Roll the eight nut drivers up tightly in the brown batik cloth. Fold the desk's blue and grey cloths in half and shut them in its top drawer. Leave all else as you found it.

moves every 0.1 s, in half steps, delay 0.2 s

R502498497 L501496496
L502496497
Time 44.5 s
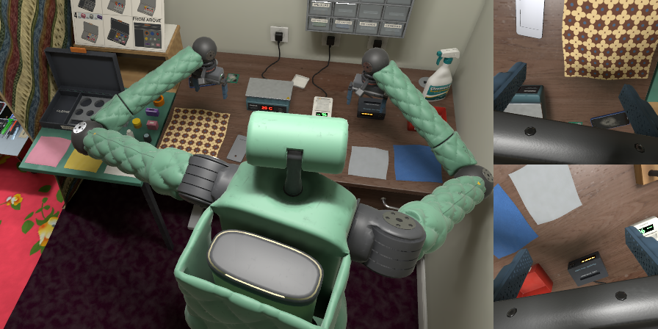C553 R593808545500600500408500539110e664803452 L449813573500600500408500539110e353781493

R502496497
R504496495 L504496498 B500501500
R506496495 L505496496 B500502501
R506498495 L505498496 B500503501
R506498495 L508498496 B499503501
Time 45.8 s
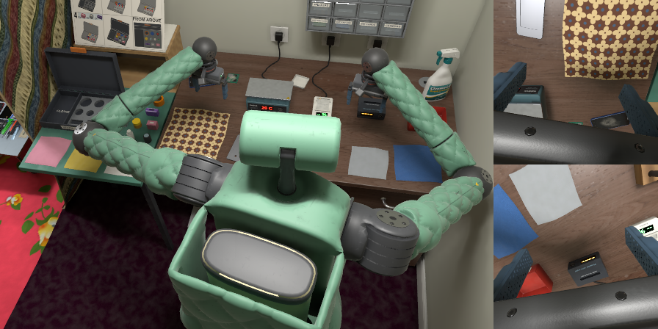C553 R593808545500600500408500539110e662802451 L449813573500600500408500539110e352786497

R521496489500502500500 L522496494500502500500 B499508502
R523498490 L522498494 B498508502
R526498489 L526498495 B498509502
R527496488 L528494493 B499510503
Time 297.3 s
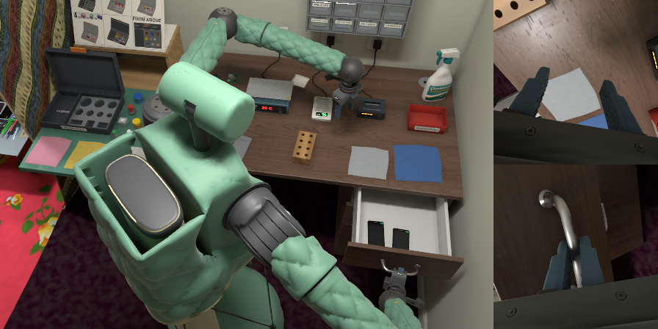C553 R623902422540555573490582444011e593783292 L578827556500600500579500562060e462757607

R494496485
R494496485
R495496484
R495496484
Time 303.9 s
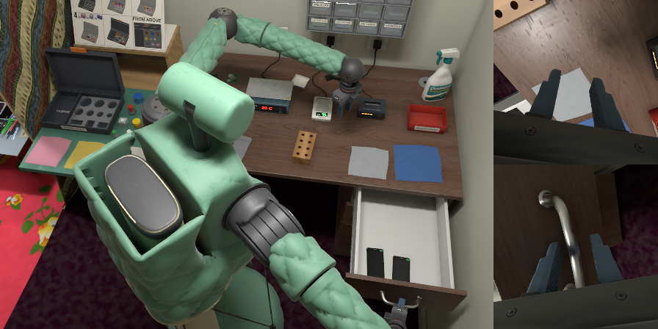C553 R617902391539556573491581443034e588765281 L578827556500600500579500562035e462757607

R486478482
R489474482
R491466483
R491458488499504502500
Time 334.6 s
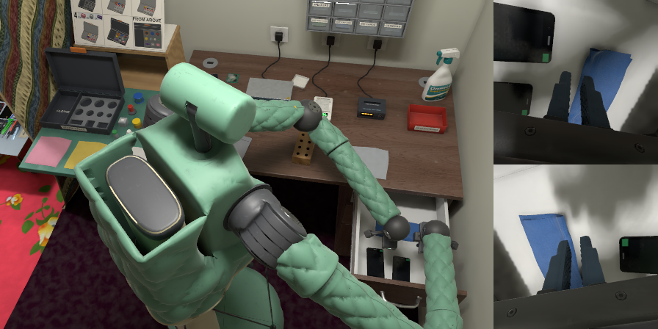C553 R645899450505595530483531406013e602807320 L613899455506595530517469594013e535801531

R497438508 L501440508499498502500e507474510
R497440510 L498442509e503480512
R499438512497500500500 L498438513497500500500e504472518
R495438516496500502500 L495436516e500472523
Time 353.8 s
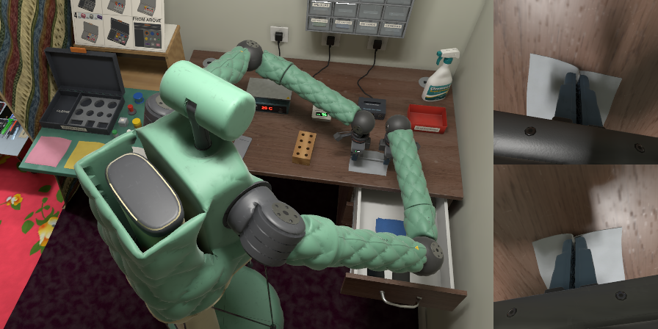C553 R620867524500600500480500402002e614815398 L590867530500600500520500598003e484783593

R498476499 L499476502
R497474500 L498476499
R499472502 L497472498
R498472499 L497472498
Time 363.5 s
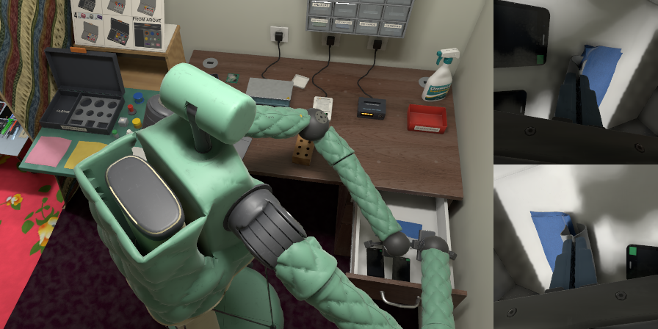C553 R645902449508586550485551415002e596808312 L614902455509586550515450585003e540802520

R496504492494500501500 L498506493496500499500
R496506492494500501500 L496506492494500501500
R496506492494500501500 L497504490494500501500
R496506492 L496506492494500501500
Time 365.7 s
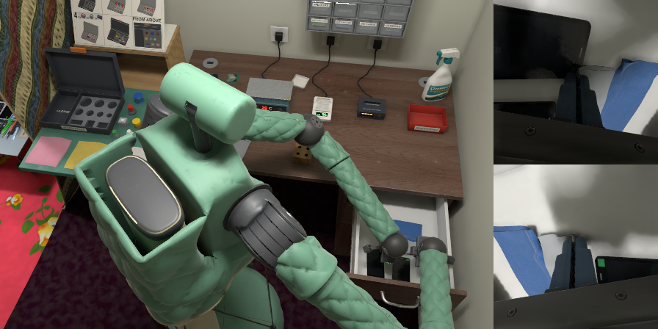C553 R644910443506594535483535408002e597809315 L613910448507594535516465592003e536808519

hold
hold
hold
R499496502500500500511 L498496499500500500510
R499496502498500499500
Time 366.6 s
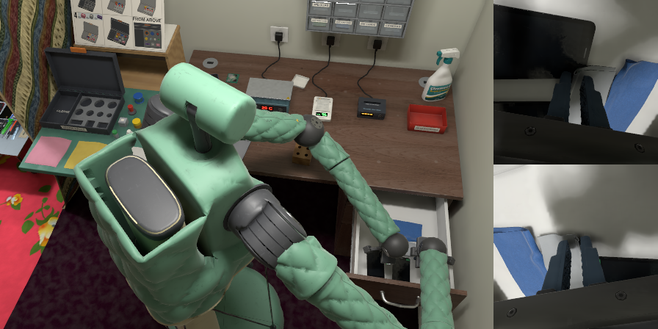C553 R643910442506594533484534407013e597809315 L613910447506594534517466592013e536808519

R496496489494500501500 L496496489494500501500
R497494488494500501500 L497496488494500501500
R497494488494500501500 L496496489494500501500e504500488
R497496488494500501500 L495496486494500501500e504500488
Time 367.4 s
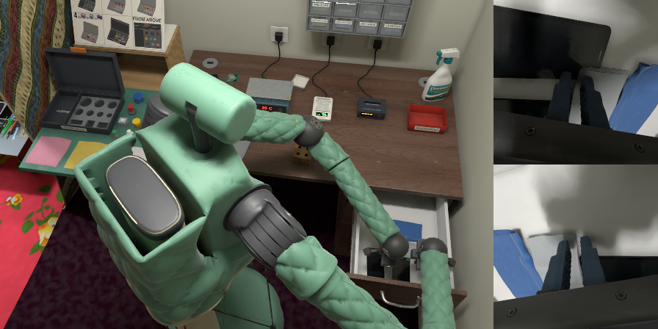C553 R643910437505596527483527405013e598807314 L612910442505596527517473595013e536809519

R498488496497500500500 L498488496497500500500
R498486496496500499500 L497486498497500500500
R497486498 L497486498497500500500
R497486498497500500500 L497486498497500500500
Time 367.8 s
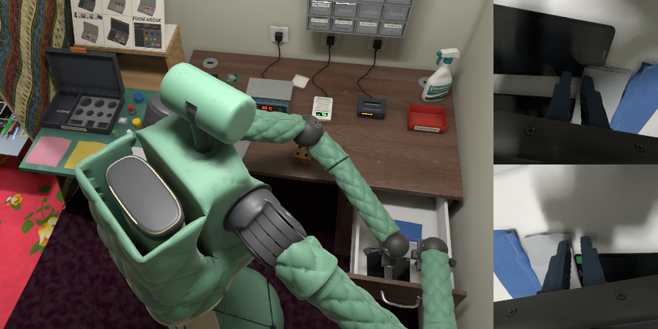C553 R642908435504597524483524404013e598806313 L612908441505597524517475595013e535809520

R497486498496500502500 L498486496497500500500
R497486498 L497486498497500500500
R498486499 L497486500
R497484500 L497486500
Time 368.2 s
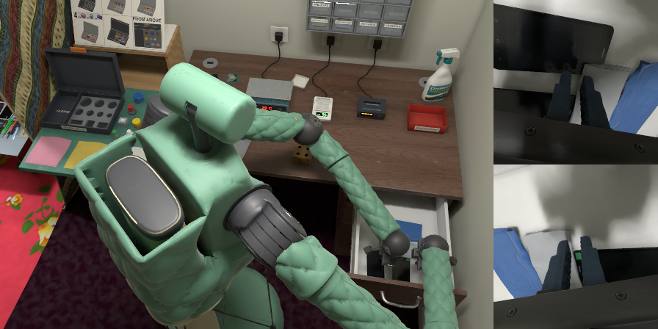C553 R642906435504598522483522404013e599805313 L612906440504597522517477596013e535809521

R497484500 L498486499
R498484499 L498484499
R498486499 L497484500
R499486502498500499500 L497486500497500500500
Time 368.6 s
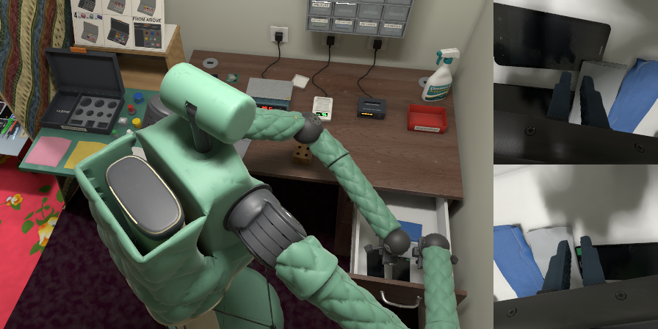C553 R642903435504598522483522404013e599803312 L612903440504597522517478596013e536808522

R499484502 L497486500
R497484500 L499486502
R497486500 L499486502
R497486500499500502500 L497486500
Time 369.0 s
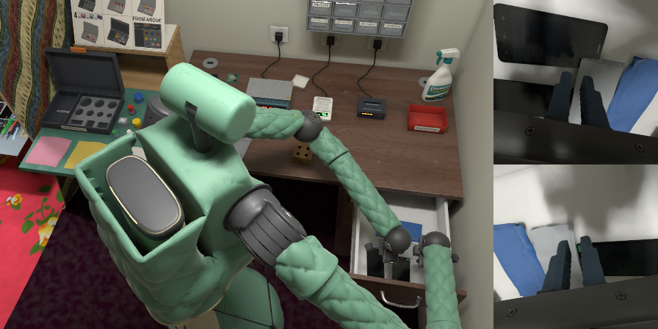C553 R642901435504598521483521404013e600802312 L612901440504598521517479596013e535807523

R499484502 L497484500
R499484502 L497484500
R498486499 L497486500
R498490499
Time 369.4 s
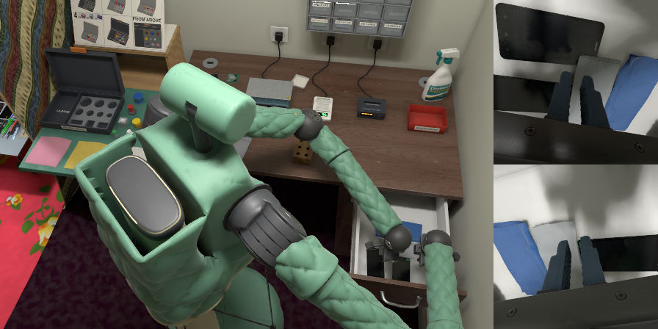C553 R642898435503598521483521404013e600801312 L612898440504598521517479596013e536806524

hold
L500496500
hold
L497496500
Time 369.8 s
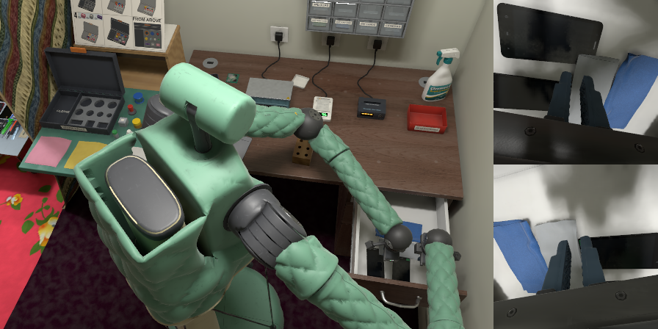C553 R642897435503598521483521404013e600801311 L612898440504598521517479596013e536805524

hold
R497482500498500499519 L497482500500500500540e506490495
R497450500 L499450502500500500540e511476506
R497424500 L499426502500500500540e512470511
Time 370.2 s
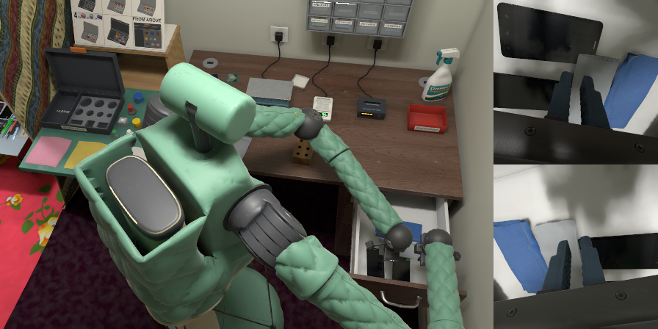C553 R642896435503598520483520404013e600800311 L612896440504598521517479596013e536804525

R497420498 L494420501500500500540e510468513
R497420498 L492416501e509466514
R495428494 L488422503e506470515
R493434490503500500500 L480424507e504470521
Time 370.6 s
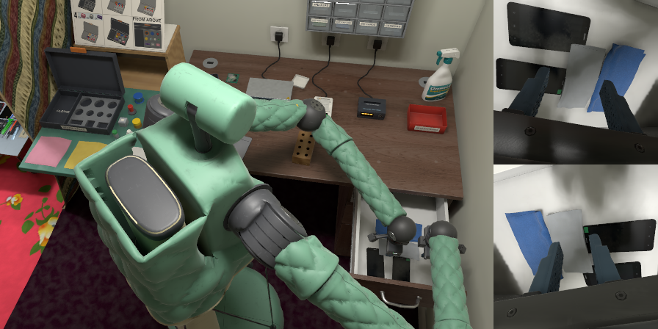C553 R642880434504598520483520404032e602793308 L611880440504598521517479596060e538796530

R492442484508502496500 L470428513e499472527
R490450477512502494500 L462430514e494474531
R488456473512502494500 L454432515e492474534
R487462470512502494500 L448436518
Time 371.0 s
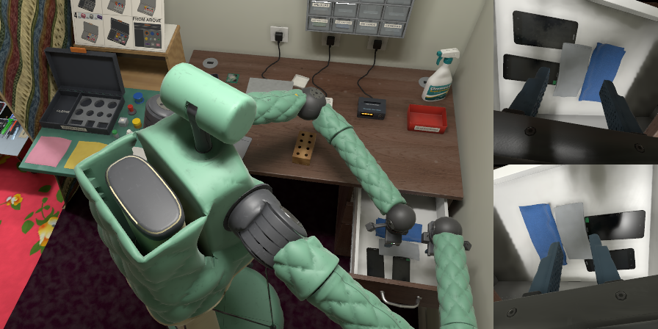C553 R641868431507597525483526405032e600783300 L605864443504598521517479596060e537789537

R486468469512502494500 L446442522
R487476468512502494500 L447446523497500500500
R486484469512502494500 L447456520496500502500
R483488467512504494500 L447462520493500502500
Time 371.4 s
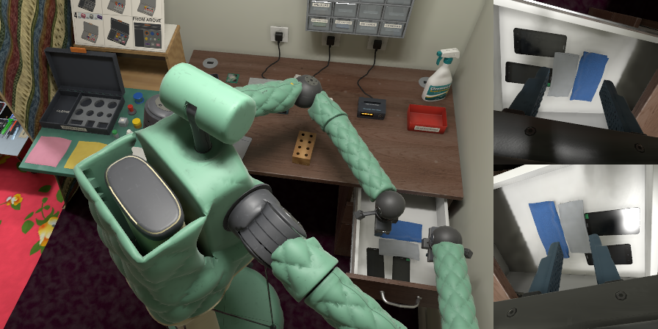C553 R638861424512594533482535408032e596771291 L594851447504598520517480596060e533784548

R482492464512504494500 L447466520493500502500
R481498465512502494500 L447472523493500502500e475494536
R483500467512502494500 L449474521493500502500
R483500467512502494500 L447472523494500501500
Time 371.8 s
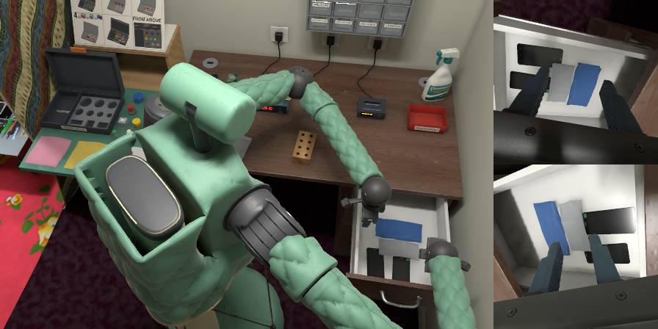C553 R635860416517589543482546413032e592758284 L581844452503599514518485597060e527783557

R483500467513502492500 L447472523494500501500
R481500465513502492500 L447472523493500502500
R480498467512504494500 L449474521493500502500
R481498465512504494500 L449474521493500502500
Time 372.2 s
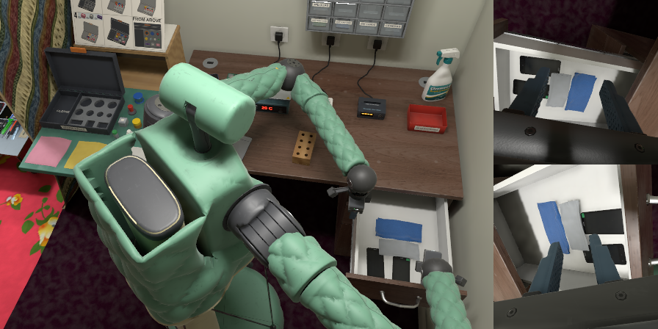C553 R632861409522584550483554417032e589746280 L571838456502599510518490598060e519783566

R481500465512502494500 L449474521493500502500
R481500465512502494500 L447474520493500502500
R481502465513502492500 L446472522493500502500
R481502468512502494500 L450474523494500501500
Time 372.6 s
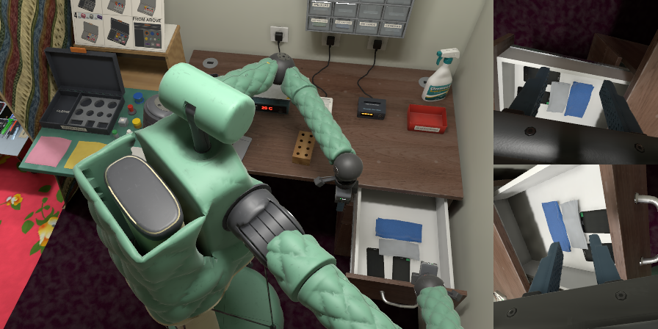C553 R628861401527578557484562423032e586737277 L560833461501600504518495598060e511783575

R482504471509502494500 L455478519494500501500
R484508475509502494500 L458478516496500502500
R485514476509502494500e489516492 L473484509e488492513
R487518475509502494500e492516494 L490494503499500502500e498496503
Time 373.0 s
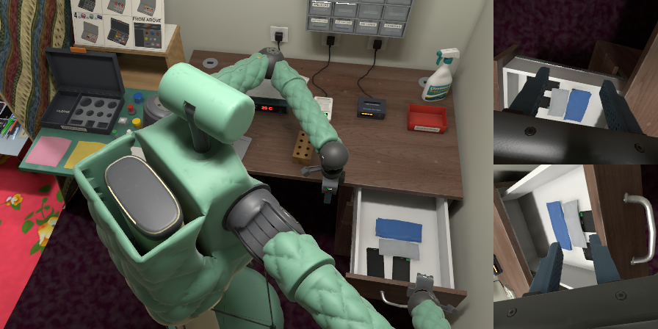C553 R625863395531571563486569429032e581735274 L550828465500600500518500598060e503782581

R487522475509502494500 Le502496501
R487526478509502494500
R487528478509502494500
R484532478511502496500
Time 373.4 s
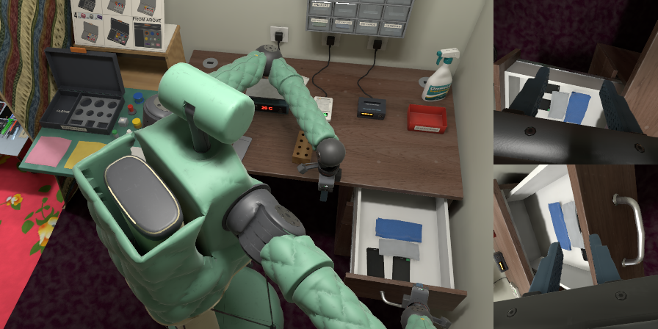C553 R622868390535566567487574434032e578738271 L550828466500600500518500598060e502781582

R484534478512502494500
R485536481510502493500
R484538485509502494500
R482542491507502498500
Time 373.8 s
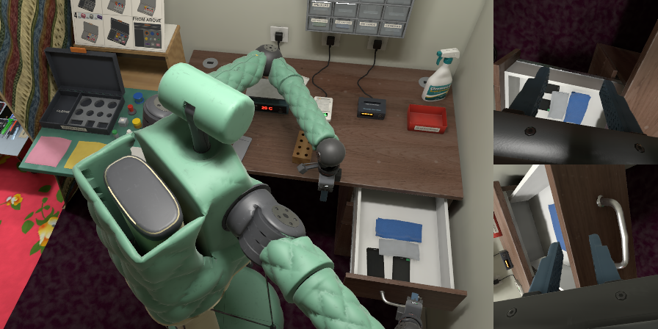C553 R619876385538558572490580441032e580743272 L549828466500600500518500598060e502781582

R481546495
R482546501
R483546502
R482546504
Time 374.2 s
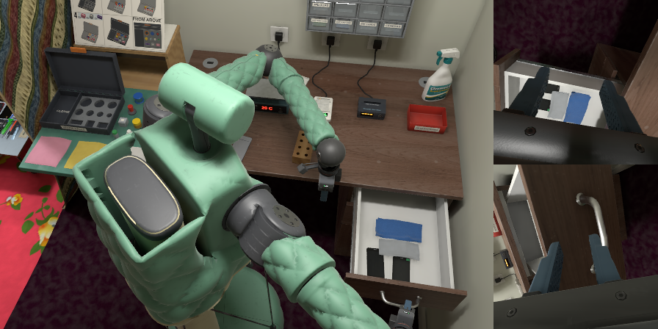C553 R616887383539556573490582443032e585750276 L550828466499600500518500598060e502781582

R482544504
R489526504
hold
hold
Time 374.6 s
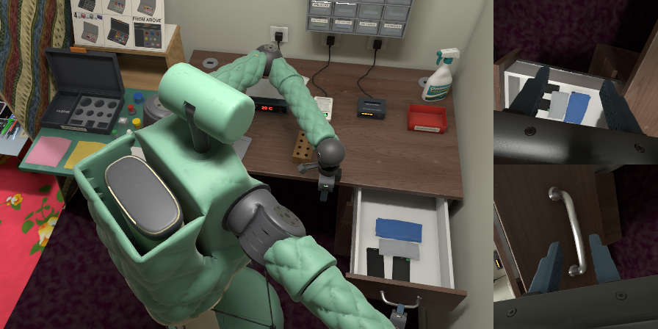C553 R613896384539556573490582443032e589756281 L550828466499600500518500598060e502781582

hold
R504504511
R510514520
R513516525
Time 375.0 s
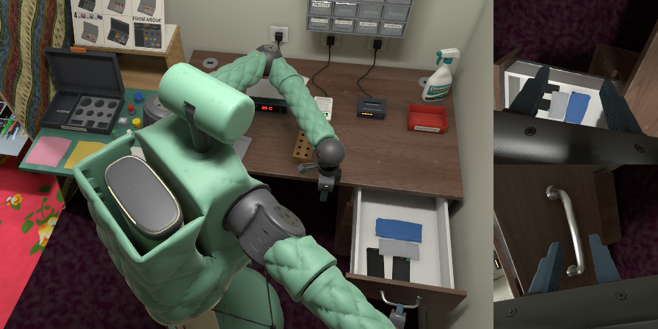C553 R613897385539556573490582443032e590757281 L549828466500600500518500598060e502780582

R511516526
R511514526
R510514523
R505506514
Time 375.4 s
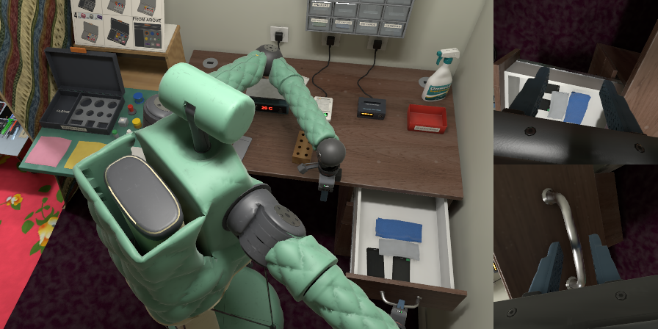C553 R617901391539556573490582443032e593762285 L550828466499600500518500598060e502781582

R499500504
hold
hold
R497496500501500498468
hold
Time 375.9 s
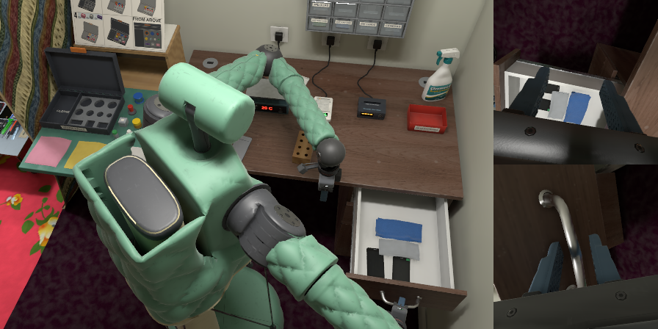C553 R617902392539556573490582443032e594764287 L549828466500600500518500598060e502780582

hold
hold
hold
hold
hold
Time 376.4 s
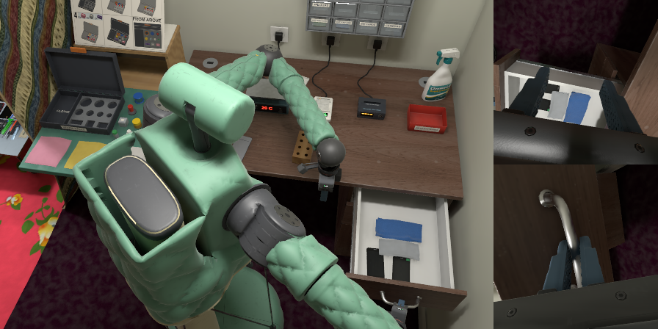C553 R617902392540555573489582444011e594764287 L549828466499600500518500598060e502780582

hold
R499496502498498499500
hold
R499496504
R500496507
R500496513
R502496517
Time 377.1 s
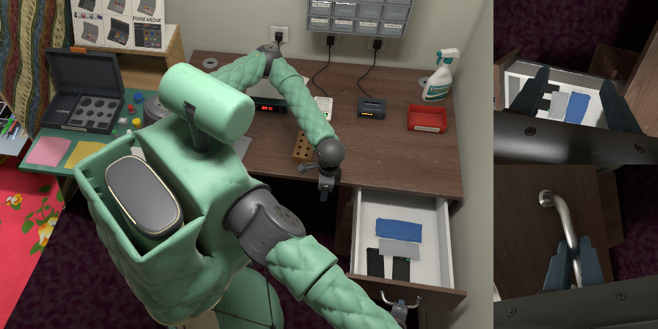C553 R617902393539556573489582443011e594764286 L549828466499600500518500598060e502781582

R503496520500498497500
R501496521
R502496524
R503496525
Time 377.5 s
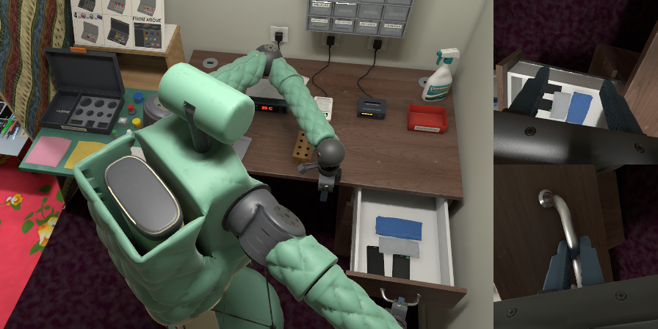C553 R618902396539556573489582443011e595765288 L549828466499600500518500598060e502781582

R504498528
R504498531
R505498534
R503498535
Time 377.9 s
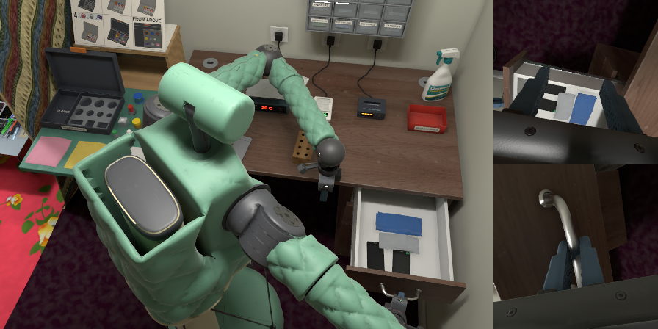C553 R619902401539556573490582443011e596767290 L549828466500600500518500598060e502780582

R504498538
R505498539
R506498542
R506498542
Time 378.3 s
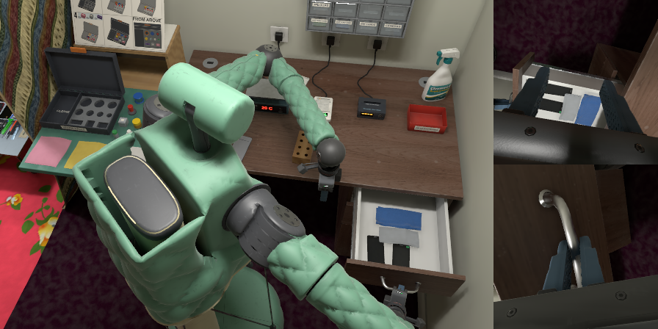C553 R620902408539556573490582443011e598770293 L549828466499600500518500598060e502781582

R506498542
R506498545
R507498548
R507498548
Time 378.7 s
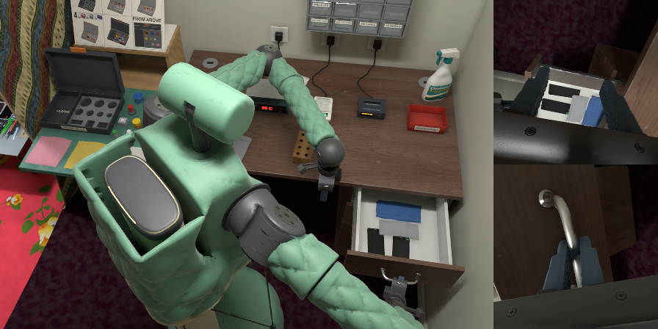C553 R622902417539556573490582443011e601773297 L549828466500600500518500598060e502781582

R507498548
R507498550
R507498550
R507498550
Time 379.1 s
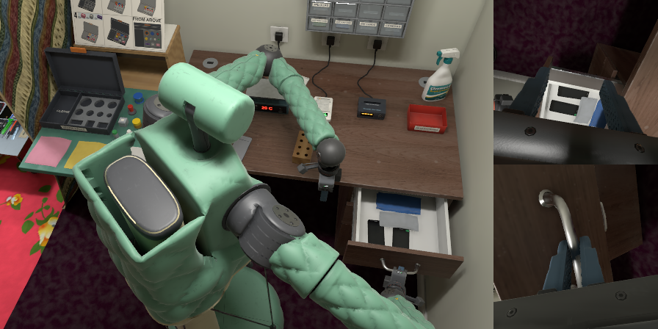C553 R624902426539556573490582443011e604777303 L549828466499600500518500598060e502781582

R506498552
R506498552
R506498552
R506500552
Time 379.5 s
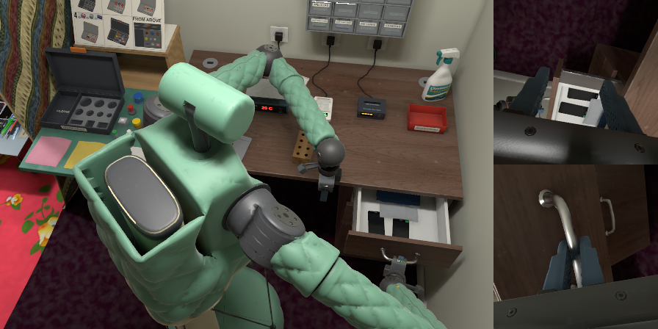C553 R626902437540556573490582443011e608781309 L550828466499600500518500598060e503780582

R506500552
R506500552
R505500549
R504500551
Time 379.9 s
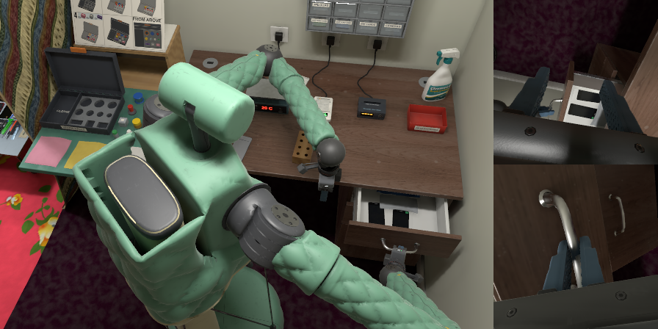C553 R628902448540556573490582443011e611784316 L549828466500600500518500598060e503780582

R504500551
R505500549
R504500548
R503500545
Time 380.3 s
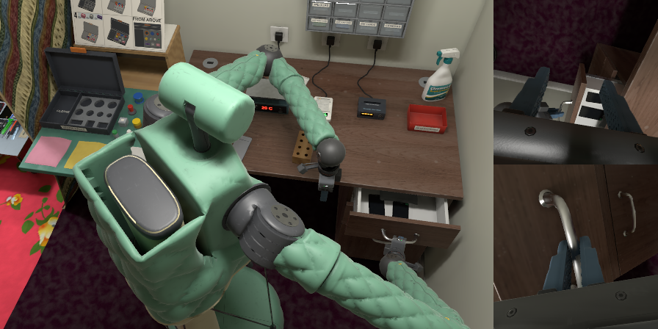C553 R630902457540556573490582443011e614787324 L550828466499600500518500598060e503780582

R503500545
R503500545
R503500542
R503500540
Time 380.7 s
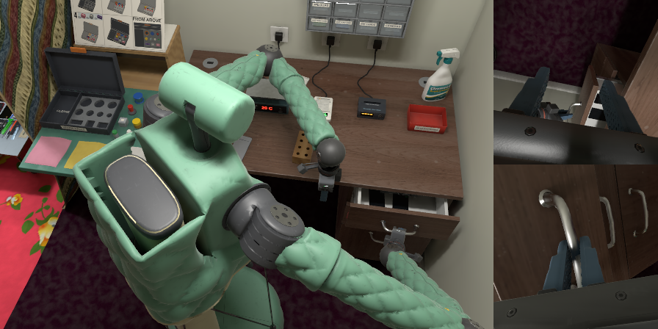C553 R631902466540556573490582443011e617789331 L549828466499600500518500598060e503780582

R503500540
R501500538
R501500536
R500500533
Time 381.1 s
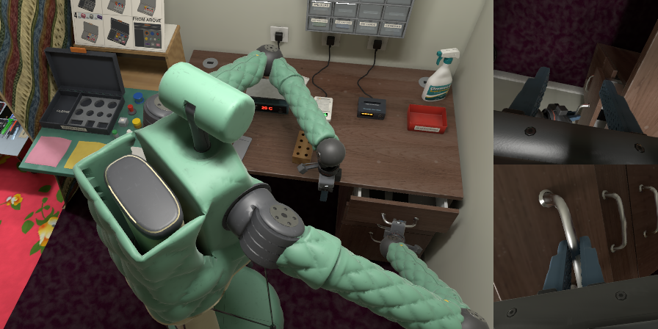C553 R633902474540556573490582443011e619791337 L549828466499600500518500598060e503780582

R500500530
R498500529
R499500527
R499500524
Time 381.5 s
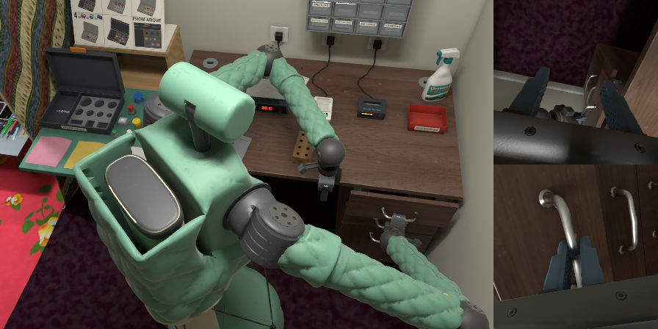C553 R634902480540556573490582443011e620792342 L549828466499600500518500598060e503780582

R499500522
R497500520
R497500518
R496500515
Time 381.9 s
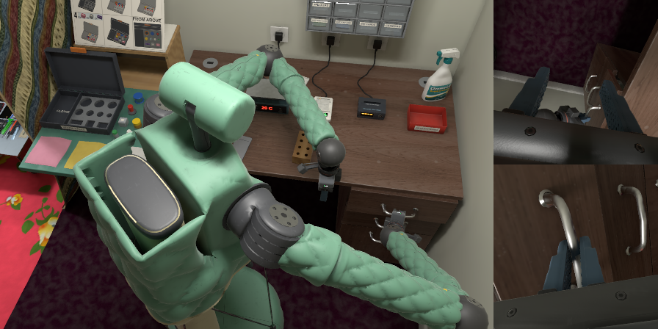C553 R635902484540556573490582443011e621793345 L549828466500600500518500598060e503780582

hold
R496500509
hold
hold
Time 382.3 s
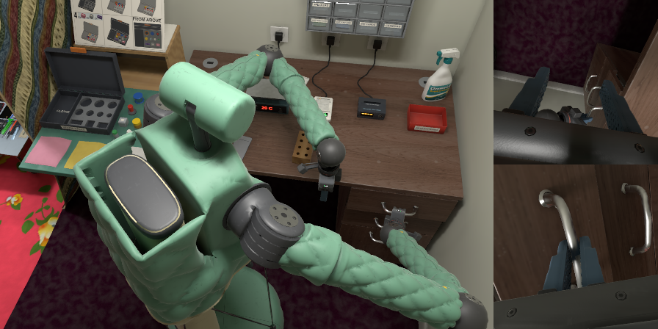C553 R635902486540556573490582443011e621793347 L549828466499600500518500598060e503780582

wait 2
R495500506
R496500509
R496502512
R496502512
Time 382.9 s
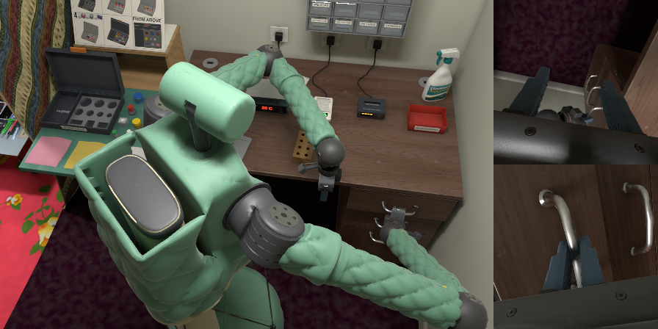C553 R635902486540556573490582443011e621793347 L549828466500600500518500598060e503780582

R496502509
R496502509
R496502509
R494502508
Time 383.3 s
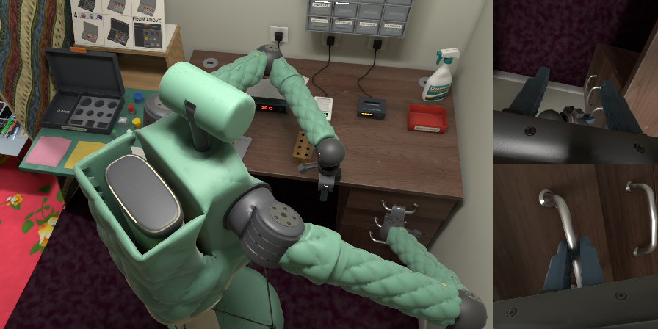C553 R635902488540555573490582443011e621794349 L549828466500600500518500598060e503780582

R494502505
R494502505
R494502505
R493502502
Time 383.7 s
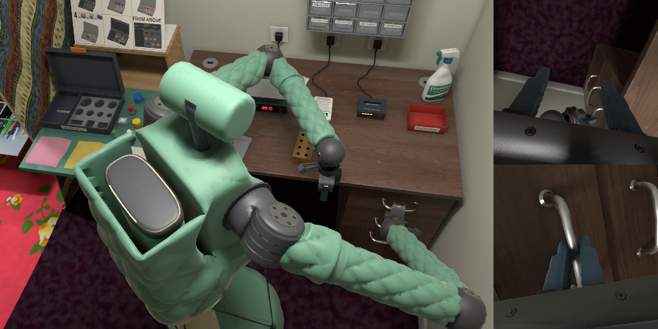C553 R636902490540555573490582444011e621794351 L550828466499600500518500598060e503780582

R493502502
R494502505
hold
R494502505
R495502506
